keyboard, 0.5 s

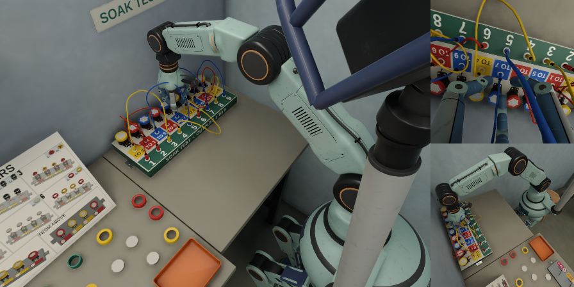R -160 668 766, 0 100 1, -83 0 -56, 36, tips 0 -27 147, 21 12 146, -23 13 147. Base. Camera 781, -2 76 65, 100 3 0

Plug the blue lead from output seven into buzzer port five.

> d1 r12 s1
